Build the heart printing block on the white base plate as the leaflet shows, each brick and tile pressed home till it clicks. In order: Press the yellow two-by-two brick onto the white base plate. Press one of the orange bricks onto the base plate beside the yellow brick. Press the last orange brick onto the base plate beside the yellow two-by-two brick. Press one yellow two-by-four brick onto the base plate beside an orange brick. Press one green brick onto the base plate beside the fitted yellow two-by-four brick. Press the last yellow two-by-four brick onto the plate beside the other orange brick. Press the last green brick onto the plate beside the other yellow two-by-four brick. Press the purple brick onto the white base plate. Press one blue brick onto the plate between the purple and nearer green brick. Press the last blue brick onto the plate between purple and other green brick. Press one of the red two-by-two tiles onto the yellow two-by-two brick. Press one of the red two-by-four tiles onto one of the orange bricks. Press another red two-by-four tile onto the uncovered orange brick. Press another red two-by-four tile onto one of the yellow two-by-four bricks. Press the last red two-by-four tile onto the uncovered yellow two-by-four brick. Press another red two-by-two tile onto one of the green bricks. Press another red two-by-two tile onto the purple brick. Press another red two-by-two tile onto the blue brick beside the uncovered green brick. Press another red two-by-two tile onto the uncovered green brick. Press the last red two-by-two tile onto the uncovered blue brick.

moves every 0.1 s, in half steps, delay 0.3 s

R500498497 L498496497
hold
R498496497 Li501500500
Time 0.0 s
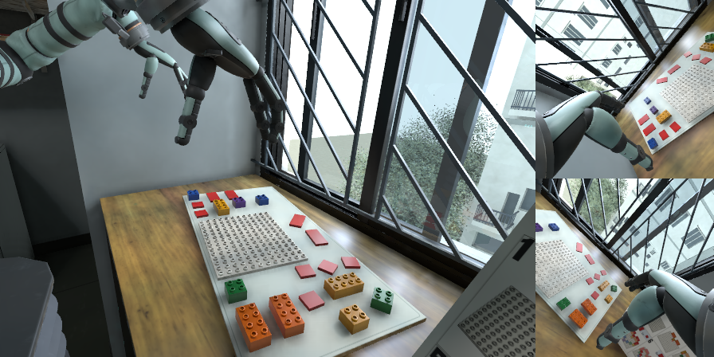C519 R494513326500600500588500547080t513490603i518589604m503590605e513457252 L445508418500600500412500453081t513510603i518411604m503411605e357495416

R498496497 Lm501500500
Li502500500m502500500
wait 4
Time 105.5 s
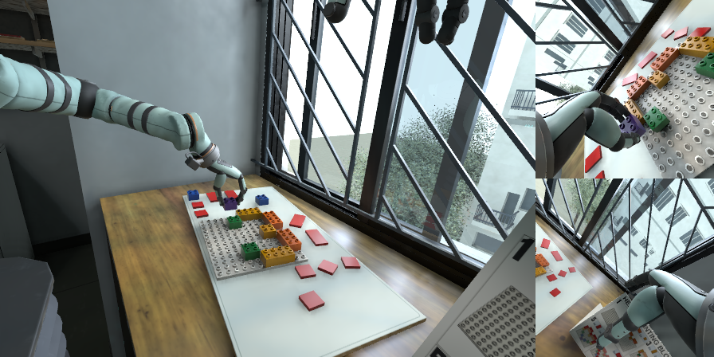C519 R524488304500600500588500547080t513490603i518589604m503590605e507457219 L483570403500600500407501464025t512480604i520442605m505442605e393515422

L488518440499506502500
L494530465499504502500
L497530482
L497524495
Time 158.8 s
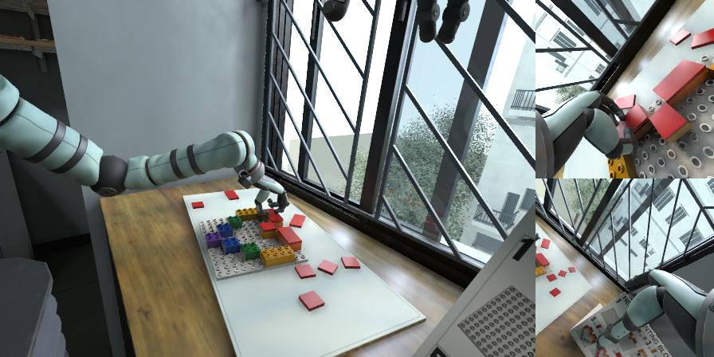C519 R524487303500600500588500547080t513490603i518589604m503590605e507457219 L511578406501600501408501460006t514475588i515449589m505464561e417553396

hold
hold
L496504499t501500502m500500498
L495488503
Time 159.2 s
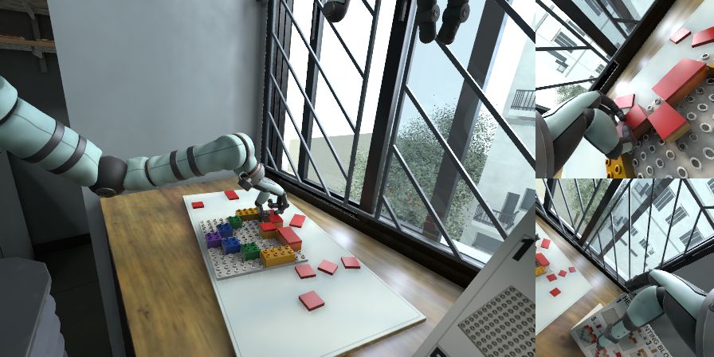C519 R524488303500600500588500547080t513490603i518589604m503590605e508457219 L511579406501600501408502460002t514472587i516451588m506464557e417553396

L485478516i500499502m500499498
L471472533m500499499
L457478554t499504501i499495501m500500502
L445488573t499511502i498489501m500500505
L442494583500502500500t499514502i498485501m500501507
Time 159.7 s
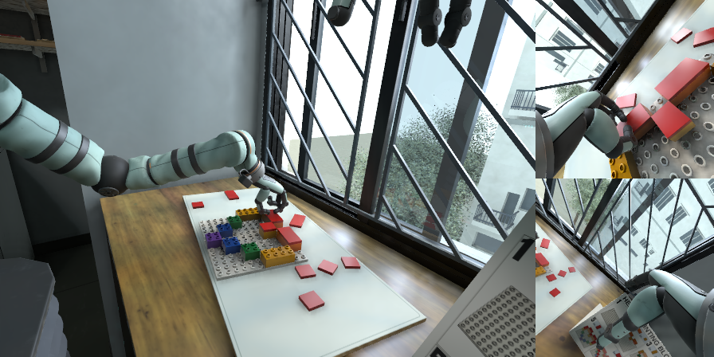C519 R525488304500600500588501547080t513490603i518589604m503590605e508457219 L510578408500600501408500460002t515472589i515451590m506463554e416552397

L441498587t499511501m500500505
L441498587t499507500m500500504
L440496584
L441498579499502502500e470486516
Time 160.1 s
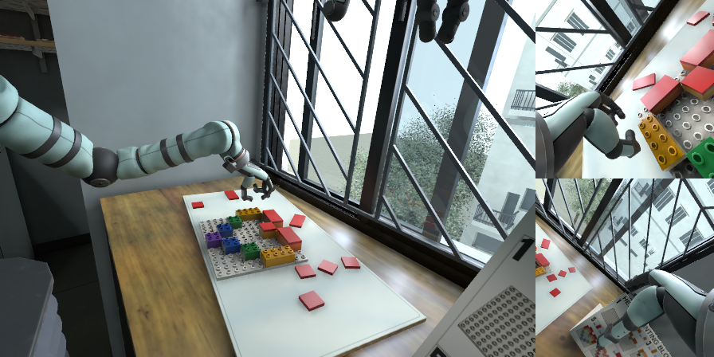C519 R524487303500600500588500547080t513490603i518589604m503590605e507457218 L498575426500600501408501461020t514483591i514437592m506464560e404548405

L448500572i500499500
L458510557
L471516542
L483522522
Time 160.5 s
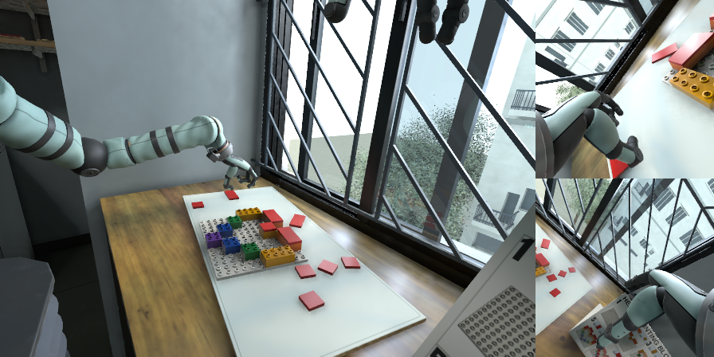C519 R524488304500600500588500547080t513490603i518589604m503590605e507457218 L487575442500600500407500462027t513488591i513434592m506464563e397545409

L494522507
L499512498
L499504496
hold
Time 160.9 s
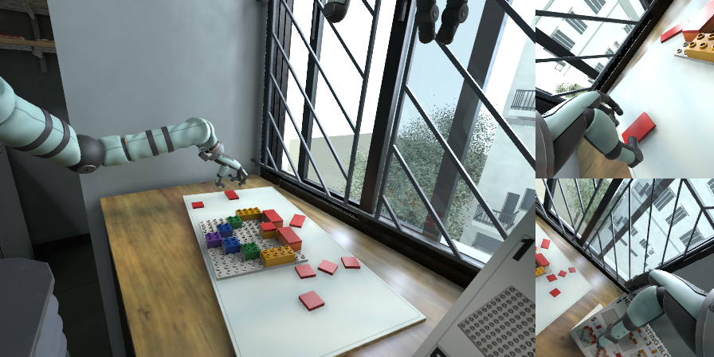C519 R524487304500600500588500547080t513490603i518589604m503590605e507457219 L480579452500600500407499462027t513488591i513433592m506464563e394545410

hold
hold
L500508500
L501520502501498498500t500497500i500503500
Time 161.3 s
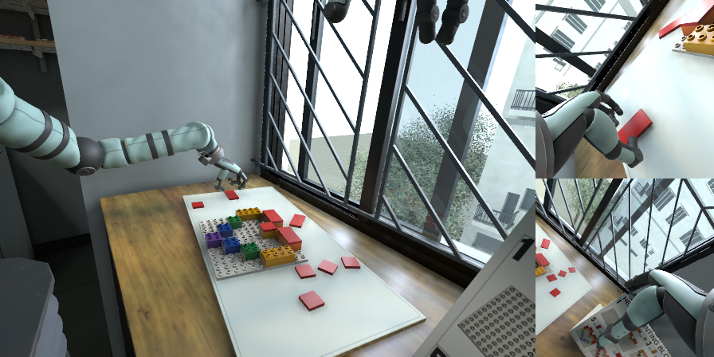C519 R524488304500600500588500547080t513490603i518589604m503590605e507457219 L480581452499600500407499462027t513488591i513433592m506464563e394545409

L499522502t501494500i501505500
L498518499
L499508498i500505500
Li500505500
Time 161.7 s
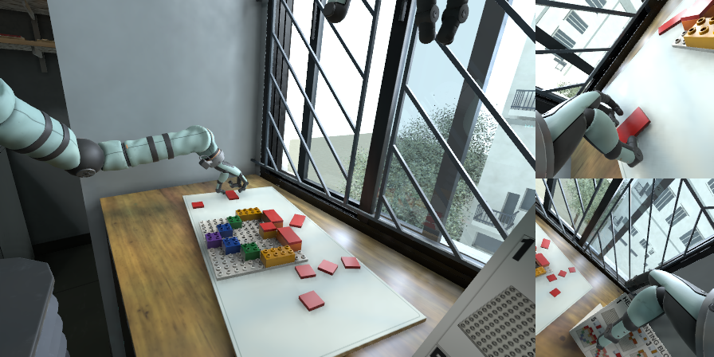C519 R524488304500600500588500547080t513490603i518589604m503590605e507457219 L480585453500600500408500461025t513487591i513435592m506464563e395546409

hold
Lt500498499i501505500
Lt500500499i500501499m500500499
Lt500498499i501503499m500500498
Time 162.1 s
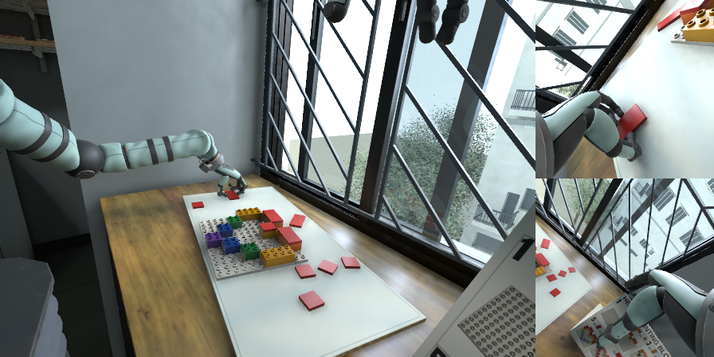C519 R524488304500600500588500547080t513490603i518589604m503590605e507457219 L480586453500600500408501461018t514482591i514440591m506464563e395547408

Lt500497499m500500497
L499498498t500496499i500504499m500500497
Li500505499m500500497
Lm500500497
hold
Lm500500497
hold
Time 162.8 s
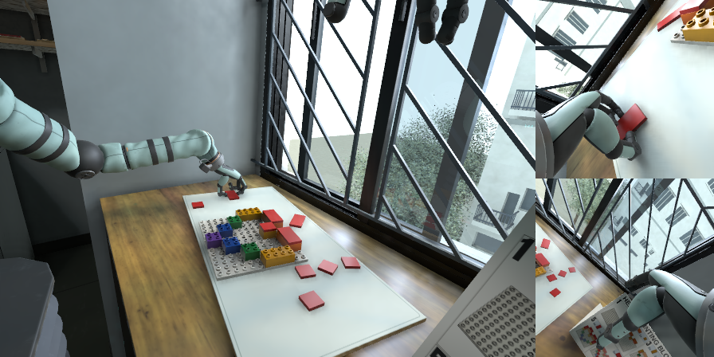C519 R524488304500600500588500547080t513490603i518589604m503590605e507457219 L480587453500600500408500461016t514481590i514441591m506463559e395547408

hold
L499490498m500499498
L499478498
L500460500
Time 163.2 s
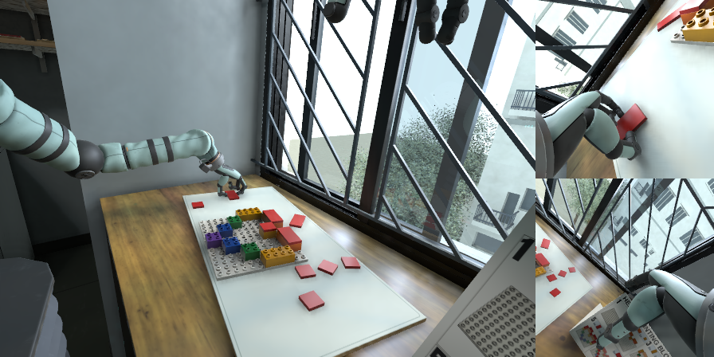C519 R524488304500600500588500547080t513490603i518589604m503590605e507457219 L480587453500600500408500461016t514481590i514441591m506463555e395547408

L501446496500502500500
L507446475500516500500
L516456453500530500500
L522474438500536500500
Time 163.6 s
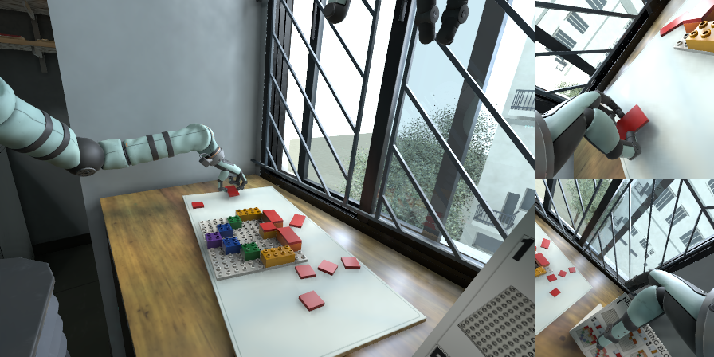C519 R524488304500600500588500547080t513490603i518589604m503590605e507457219 L481581453500600500408500462017t514481590i514441591m506462554e395546409

L527488429500538500500
L528494425499540502500
L528496425499540502500e528510490
L528498425498538499500
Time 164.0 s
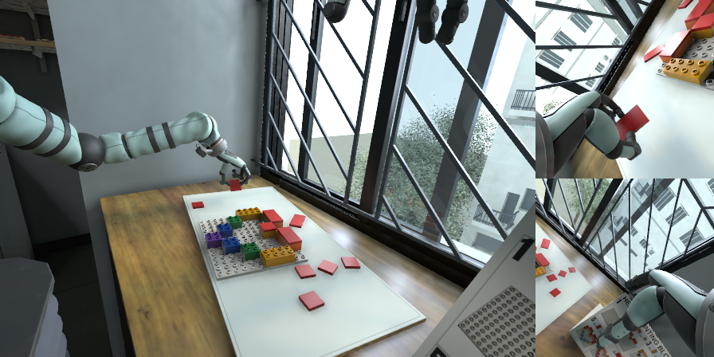C519 R524488304500600500588500547080t513490603i518589604m503590605e507457219 L485574440500600501401500486017t514481591i514441591m506462554e396544410

L529498423498538499500
L529496423498538499500
L528496425498538499500
L528498427500538500500
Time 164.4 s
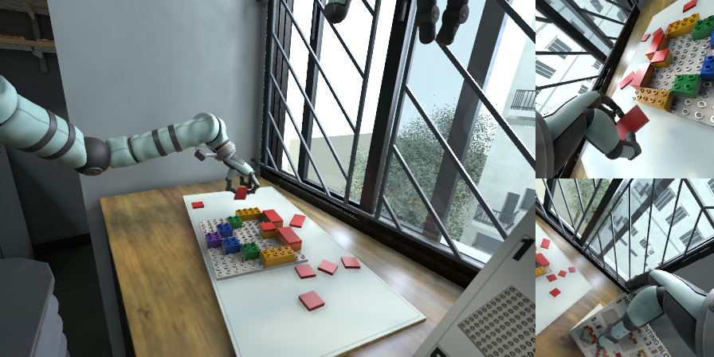C519 R524488304500600500588500547080t513490603i518589604m503590605e507457219 L491574426500600501401500512017t514481591i514441591m506462554e400545409

L528496427500536500500
L528496427498536499500
L528498427498538499500
L528498425500538500500e551502475
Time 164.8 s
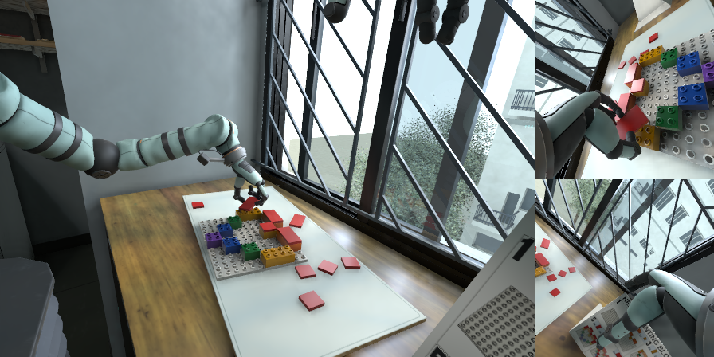C519 R524488304500600500588500547080t513490603i518589604m503590605e507457219 L498574409500600501408499540017t514481591i514441591m506462554e406546407

L528496425500538500500e554502472
L528496427498536499500
L528498427498536499500
L528496427500536500500
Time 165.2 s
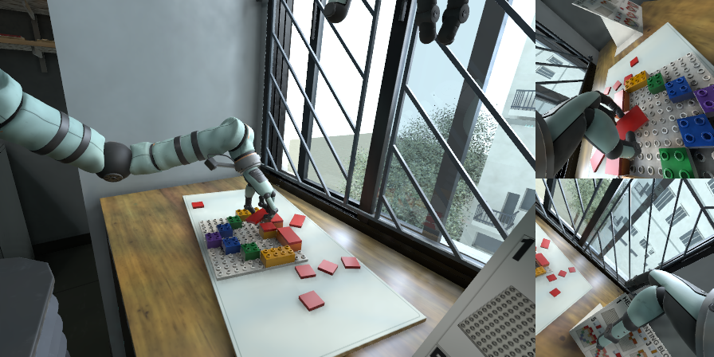C519 R524488304500600500588500547080t513490603i518589604m503590605e507457219 L505574391500600501426500567017t514481591i514441591m506462554e419546402

L525498428500536500500
L523504436500534500500
L519512449500528500500
L509518469500520500500
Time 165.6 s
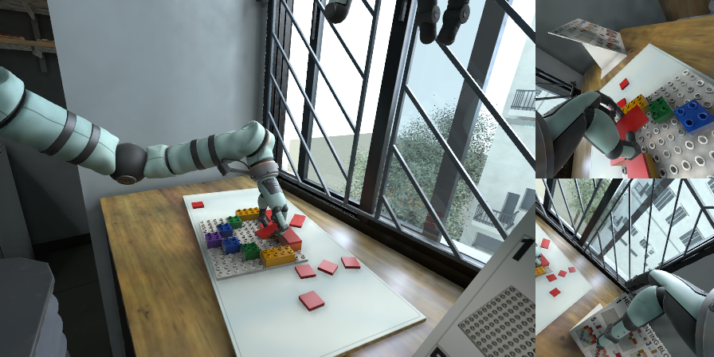C519 R524488304500600500588500547080t513490603i518589604m503590605e507457219 L512574375500600500448500585017t514481591i514441591m506462554e430544396

L502518486498512499500
L499510496
L498502501501500498500
L498502501
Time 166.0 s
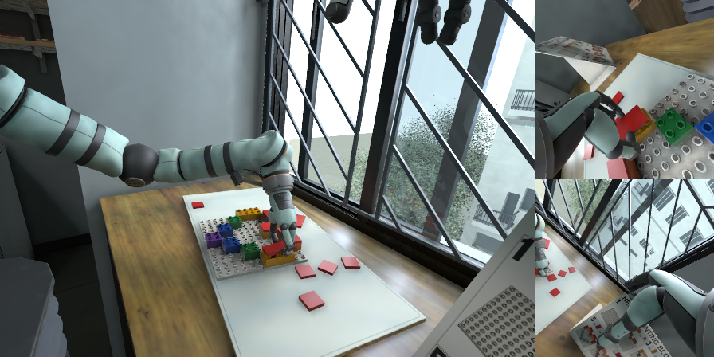C519 R524488303500600500588500547080t513490603i518589604m503590605e507457219 L515578367500600500463500593017t514481590i514441591m506462554e436544391

hold
hold
L498500501
L495498503500498500500
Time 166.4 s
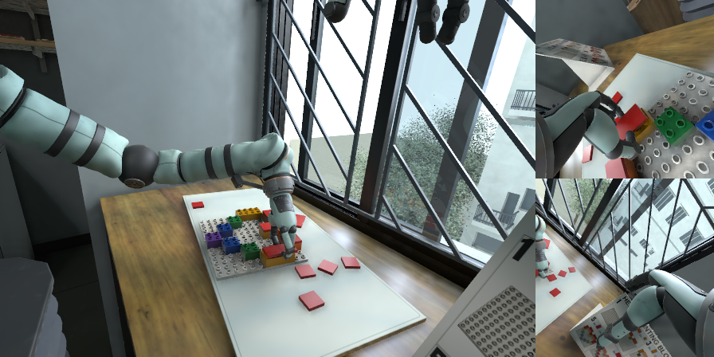C519 R524488303500600500588500547080t513490603i518589604m503590605e507457219 L515578367501600500463500593016t514481590i514441591m506462554e436544391

L494498505
L494498507
L494498507
L496500507
L496502505
